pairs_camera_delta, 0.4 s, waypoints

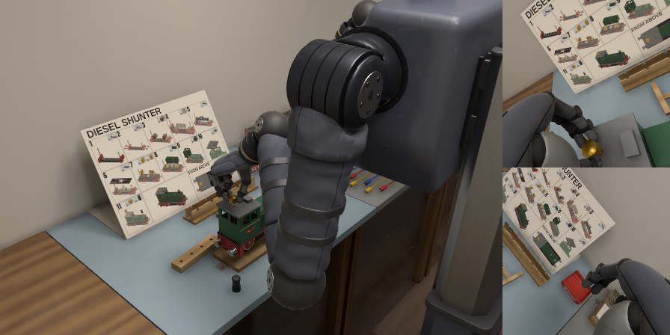R 182 -215 1317, 0 88 48, -93 -18 32, 78, tips 15 0 124, 24 93 126, 7 93 126, -10 40 66, -21 39 59. L -42 64 1118, 0 88 48, 87 23 -43, 14, tips 15 -31 124, 23 -60 125, 6 -60 125, -10 -43 56, -22 -42 51. Base. Camera 774, 0 -88 -48

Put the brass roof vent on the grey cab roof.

R: position x=+0 y=+0 z=+1 grip=+1 thumb thumb_x=+0 thumb_y=-1 thumb_z=+0 index index_x=+0 index_y=+0 index_z=+0 middle middle_x=+0 middle_y=+0 middle_z=+0 ring ring_x=+0 ring_y=+0 ring_z=-1 little little_x=+0 little_y=+0 little_z=+0 | L: position x=+0 y=+2 z=+2 grip=-14 thumb thumb_x=+0 thumb_y=-11 thumb_z=-3 index index_x=-1 index_y=+6 index_z=-2 middle middle_x=+1 middle_y=+5 middle_z=-2 ring ring_x=+0 ring_y=+0 ring_z=+0 little little_x=+0 little_y=+0 little_z=+0 | base forward=+0 left=+0 turn_left=+0.0
